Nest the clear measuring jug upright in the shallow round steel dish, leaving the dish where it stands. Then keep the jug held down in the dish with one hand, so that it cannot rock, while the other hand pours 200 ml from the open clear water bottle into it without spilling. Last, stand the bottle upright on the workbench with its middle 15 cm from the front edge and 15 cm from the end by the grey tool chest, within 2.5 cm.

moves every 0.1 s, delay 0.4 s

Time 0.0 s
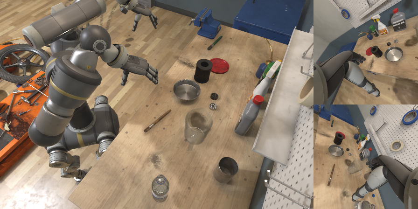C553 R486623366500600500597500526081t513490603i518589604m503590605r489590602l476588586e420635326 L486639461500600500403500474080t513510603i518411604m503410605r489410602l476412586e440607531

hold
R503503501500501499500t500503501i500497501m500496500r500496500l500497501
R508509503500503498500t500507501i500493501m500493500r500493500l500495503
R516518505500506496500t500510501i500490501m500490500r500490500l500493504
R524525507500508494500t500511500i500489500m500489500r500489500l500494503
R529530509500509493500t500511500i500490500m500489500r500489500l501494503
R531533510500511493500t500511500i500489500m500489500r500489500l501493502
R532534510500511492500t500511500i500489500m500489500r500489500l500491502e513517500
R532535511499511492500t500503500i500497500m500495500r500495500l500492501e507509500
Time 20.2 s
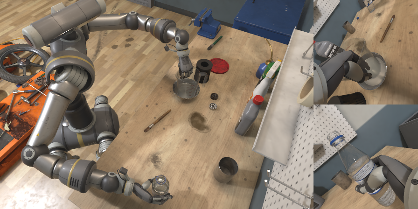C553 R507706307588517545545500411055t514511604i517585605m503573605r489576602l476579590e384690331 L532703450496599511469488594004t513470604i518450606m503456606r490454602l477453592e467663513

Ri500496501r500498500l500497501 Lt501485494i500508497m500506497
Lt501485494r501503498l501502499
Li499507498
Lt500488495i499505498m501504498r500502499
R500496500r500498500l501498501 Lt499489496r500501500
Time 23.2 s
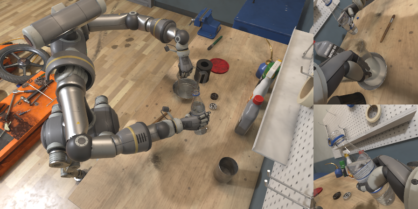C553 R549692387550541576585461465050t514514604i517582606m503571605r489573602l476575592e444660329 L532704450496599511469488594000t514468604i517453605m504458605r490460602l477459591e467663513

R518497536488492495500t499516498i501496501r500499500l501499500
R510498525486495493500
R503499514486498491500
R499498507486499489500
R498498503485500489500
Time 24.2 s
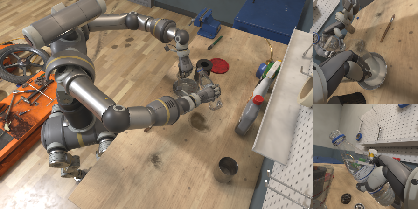C553 R563692415547562563577436506051t514512605i517582606m503570605r489573602l476575592e467647346 L532703450496599511469488594000t513468604i517452605m503458606r489460602l477459591e467663513

R501498498496500497500 Lt498487495i500506498m501504498
Rt498517497r500498500 L499501501t498485494i500507497m501505497
Lt498484493i500508497r501502499
Rt500518496i499492501m500497499
L500501500i500507498r501503499
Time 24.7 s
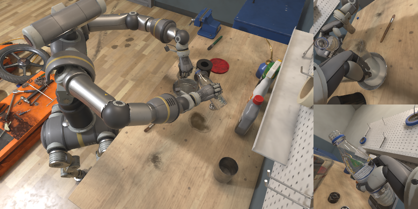C553 R565690413556566551567429518051t514513605i518583606m504571605r489574602l477575592e467645347 L532704450496599511469488594000t513468604i517452605m503458606r489460602l477459591e467663513

hold
hold
hold
hold
hold
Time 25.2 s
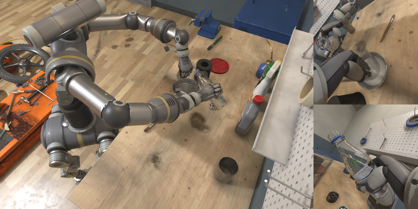C553 R565690413556565551567428519051t513512604i517581607m504570605r489573603l477575592e467645347 L532704450496599511469488594000t513468604i518453605m504458605r490461602l477459591e467663513

hold
hold
hold
hold
hold
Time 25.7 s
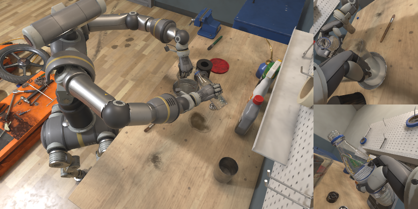C553 R565690413556565551567428519051t513512604i517580607m504570605r489572603l477575592e467645347 L532704450496599511469488594000t513468604i518453605m504458605r490461602l477459591e467663513

hold
hold
hold
hold
Lm500504498l501501500
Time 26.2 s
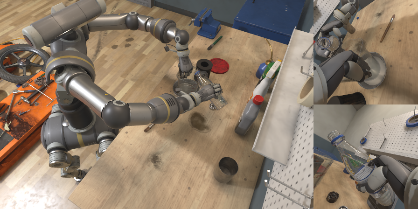C553 R565690413556565551567428519051t513512604i517580607m504570605r489572603l477575592e467645347 L532704450496599511469488594000t513468604i518453605m504458605r490461602l477459591e467663513

hold
hold
hold
hold
hold
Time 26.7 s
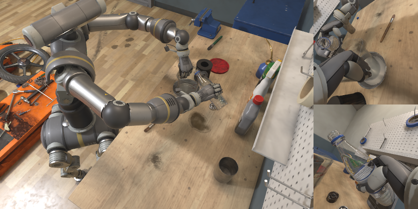C553 R565690413556565551567428519051t513512604i517580607m504570605r489572603l477575592e467645347 L532704450496599511469488594000t513468604i518453605m504458605r490461602l478459591e467663513

hold
hold
hold
hold
hold
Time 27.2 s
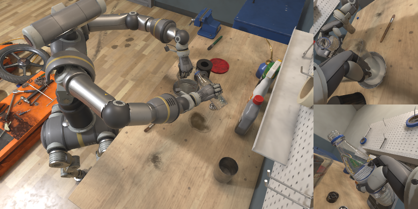C553 R565690413556565551567428519051t513512604i517580607m504570605r489572603l477575592e467645347 L532704450496599511469488594000t513468604i518453605m504458605r490461602l478459592e467663513

hold
hold
hold
hold
Lt499484494m499503499r500503498l500501500
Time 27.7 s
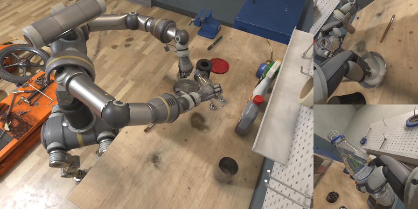C553 R565690413556565551567428519051t513512604i517580607m504570605r489572603l477575592e467645347 L532704450496599511469488594000t513468604i518453605m504458605r490461602l478459592e467663513

hold
hold
hold
hold
hold
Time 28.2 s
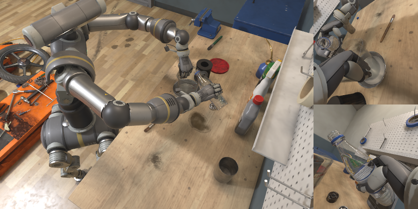C553 R565690413556565551567428519050t513512604i517580607m504570605r489572603l477575592e467645347 L532704450496599511469488594000t513468604i518453605m503458605r489461602l478460592e467663513

hold
hold
hold
Lr501502499l499500500
hold
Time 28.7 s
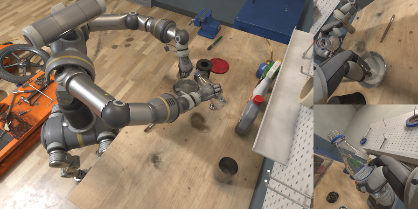C553 R565690413556565551567428519050t513512604i517580607m504570605r489572603l477575592e467645347 L532704450496599511469488594000t513468604i518453605m503458606r489461602l478460592e467663513

hold
hold
hold
hold
hold
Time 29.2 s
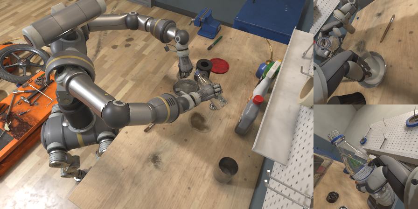C553 R565690413556565551567428519050t513512604i517580607m504570605r489572603l477575592e467645347 L532704450496599511469488594000t513468604i518453605m503458606r489461602l477460592e467663513

hold
hold
hold
hold
hold
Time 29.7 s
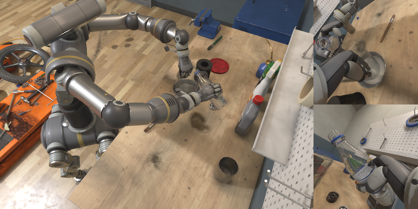C553 R565690413556565551567428519050t513512604i517580607m504570605r489572603l477575592e467645347 L532704450496599511469488594000t513468604i518453605m503458606r490461602l477460592e467663513

Lt498484493l501501499
hold
hold
hold
hold
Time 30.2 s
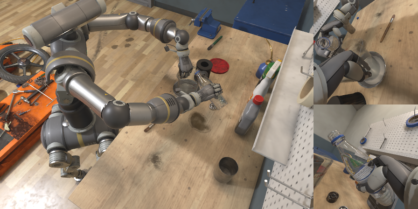C553 R565690413556565551567428519050t513512604i517580607m504570605r489572603l477575592e467645347 L532704450496599511469488594000t513468604i518453605m503458606r490461602l477460592e467663513

hold
hold
hold
hold
hold
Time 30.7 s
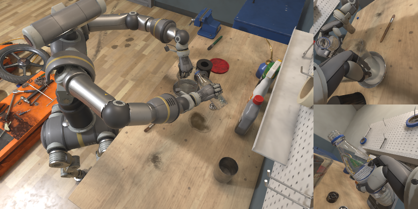C553 R565690413556565551567428519050t513512604i517580607m504570605r489572603l477575592e467645347 L532704450496599511469488594000t513468604i518453605m503458606r490461602l478460591e467663513

hold
hold
hold
hold
hold
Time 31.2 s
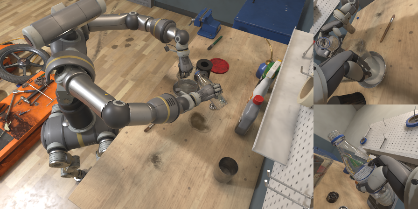C553 R565690413556565551567428519050t513512604i517580607m504570605r489572603l477575592e467645347 L532704450496599511469488594000t513468604i518453605m503458606r490461602l478460591e467663513

Ll499501500
hold
hold
Lt497485493
hold
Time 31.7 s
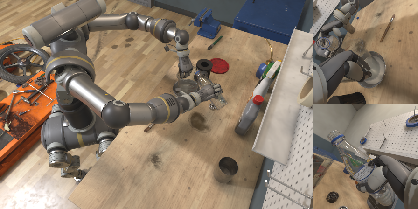C553 R565690413556565551567428519050t513512604i517580607m504570605r489572603l477575592e467645347 L532704450496599511469488594000t513468604i518453605m503458606r490461602l478460591e467663513

hold
hold
hold
hold
hold
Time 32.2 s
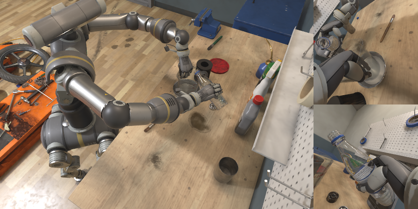C553 R565690413556565551567428519050t513512604i517580607m504570605r489572603l477575592e467645347 L532704450496599511469488594000t513468604i518453605m503458605r490461602l477460591e467663513

hold
hold
hold
hold
hold
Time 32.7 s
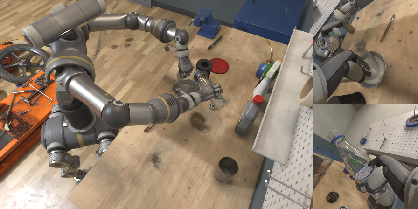C553 R565690413556565551567428519050t513512604i517580607m504570605r489572603l477575592e467645347 L532704450496599511469488594000t513468604i518453605m503458605r490461602l477460591e467663513

hold
hold
hold
Lt497485494m501503498r500501500l501501499
hold
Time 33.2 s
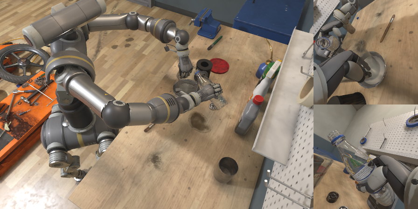C553 R565690413556565551567428519050t513512604i517580607m504570605r489572603l477575592e467645347 L532704450496599511469488594000t513468604i518453605m503458605r490461602l477460591e467663513

hold
hold
hold
hold
hold
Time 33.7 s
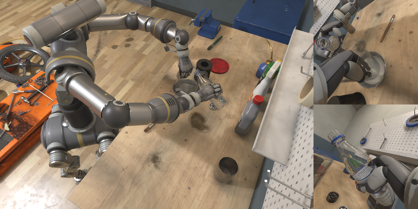C553 R565690413556565551567428519050t513512604i517580607m504570605r489572603l477575592e467645347 L532704450496599511469488594000t513468604i518453605m503458605r489461602l477460591e467663513

hold
Lm500502499
hold
hold
hold
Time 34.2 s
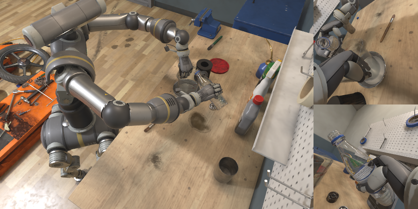C553 R565690413556565551567428519050t513512604i517580607m504570605r489572603l477575592e467645347 L532704450496599511469488594000t513468604i518453605m503458605r489461602l477460591e467663513

hold
hold
hold
hold
hold
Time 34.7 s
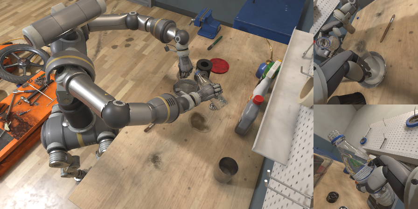C553 R565690413556565551567428519050t513512604i517580607m504570605r489572603l477575592e467645347 L532704450496599511469488594000t513468604i518453605m503458605r489461602l477460591e467663513

hold
hold
hold
hold
hold
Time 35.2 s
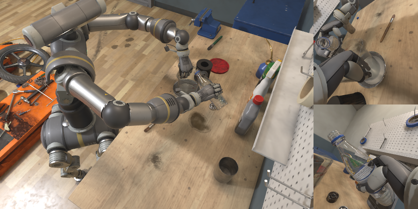C553 R565690413556565551567428519050t513512604i517580607m504570605r489572603l477575592e467645347 L532704450496599511469488594000t513468604i518453605m503458605r489461602l477460591e467663513

hold
hold
hold
hold
hold
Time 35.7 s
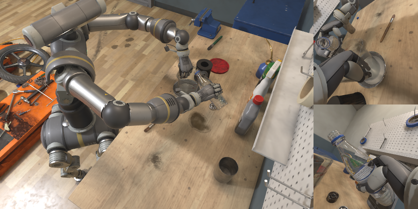C553 R565690413556565551567428519050t513512604i517580607m504570605r489572603l477575592e467645347 L532704450496599511469488594000t513468604i518453605m503458605r489461602l477460591e467663513

hold
Lr501502499l499501500
hold
hold
hold
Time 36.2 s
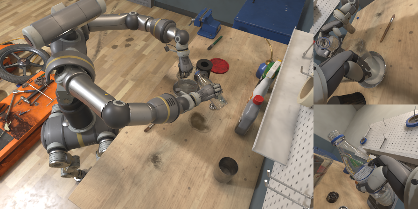C553 R565690413556565551567428519050t513512604i517580607m504570605r489572603l477575592e467645347 L532704450496599511469488594000t513468604i518453605m503458605r489461602l477460591e467663513

hold
hold
hold
hold
hold
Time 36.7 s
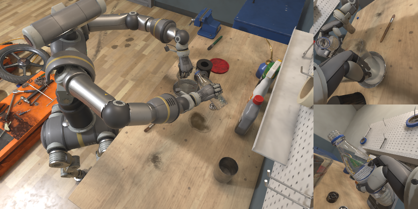C553 R565690413556565551567428519050t513512604i517580607m504570605r489572603l477575592e467645347 L532704450496599511469488594000t513468604i518453605m503458605r490461602l477460591e467663513

hold
hold
hold
hold
Lm500502500r500503498l501501499
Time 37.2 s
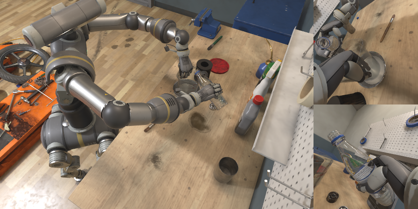C553 R565690413556565551567428519050t513512604i517580607m504570605r489572603l477575592e467645347 L532704450496599511469488594000t513468604i518453605m503458605r490461602l477460591e467663513

hold
hold
hold
hold
Lr501501499
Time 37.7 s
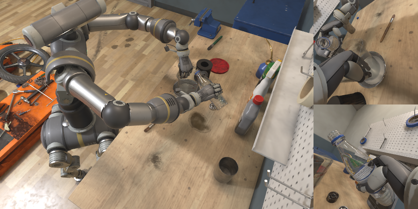C553 R565690413556565551567428519050t513512604i517580607m504570605r489572603l477575592e467645347 L532704450496599511469488594000t513468604i518453605m503458606r490461602l477460591e467663513

hold
hold
hold
R501496500495500497500
R502494500491500493500
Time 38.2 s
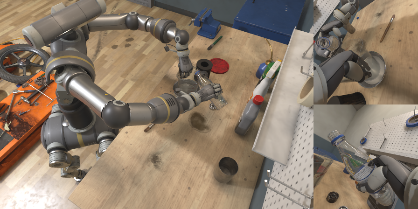C553 R565690413556565551567428519050t513512604i517580607m504570605r489572603l477575592e467645347 L532704450496599511469488594000t513468604i518453605m503458606r489461602l477460591e467663513

R502494501491500493500
R501497501493500496500 Lm501503498l500501500
R501496501494500496500
R500496501494501496500
R500496501495501496500 Li499507497m500502499r500501500
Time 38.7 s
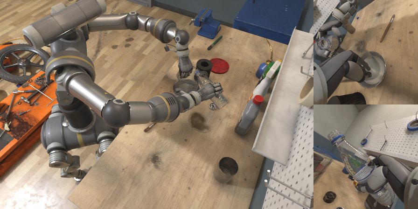C553 R565689413560566545562426525050t513512604i517580607m504570605r489572603l477575592e468643348 L532704450496599511469488594000t513468604i518453605m503458606r490461602l477460591e467663513

R500495500495500496500
R500497499496500497500
R500497500497500498500
R500497500498500499500
R500497500498500499500
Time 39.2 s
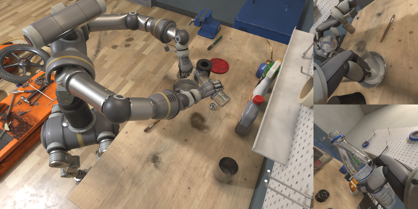C553 R566688413566565538557424532050t513512604i517580607m504570605r489572603l477575592e468640350 L532704450496599511469488594000t513468604i517453605m504458605r490460602l477460591e467663513

R499498500498500499500
hold
R500499500499500499500
hold
R500498500499500500500
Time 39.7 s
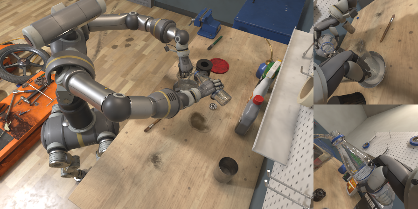C553 R566686413568565535554424536050t513512604i517580607m504570605r489572603l477575592e468639350 L532704450496599511469488594000t513468604i517453605m503458605r490460602l477460591e467663513

R500498500499500500500 Lt502483493i500508497m500505497r500502499l500499500
R500498500499500499500
R500499499499500499500
hold
R499498500499500499500
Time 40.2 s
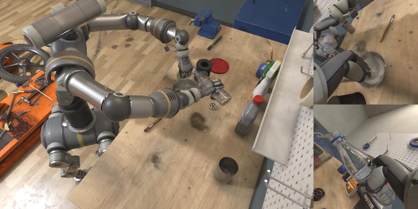C553 R566686413569565534553424537050t513512604i517580607m504570605r489572603l477575592e468638350 L532704450496599511469488594000t513468604i517453605m503458605r490460602l477460591e467663513

hold
R500498500499500500500
R500499500499500500500
R500499500499500499500
R499499500
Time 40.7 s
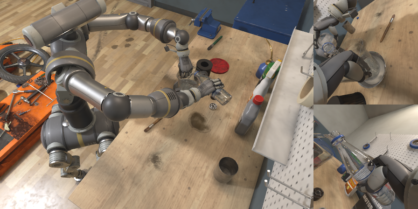C553 R566686413570564533552424538050t513512604i517580607m504570605r489572603l477575592e468638350 L532704450496599511469488594000t514468604i517453605m503459605r489461602l477459591e467663513

hold
hold
R500499500
hold
hold
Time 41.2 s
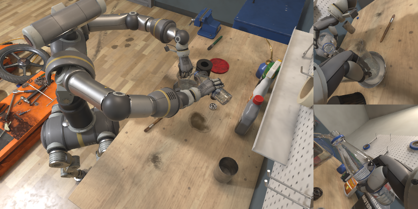C553 R566685413570564532551424539050t513512604i517580607m504570605r489572603l477575592e468638350 L532704450496599511469488594000t514468604i517453605m503459605r489461602l477459591e467663513

hold
hold
hold
hold
hold
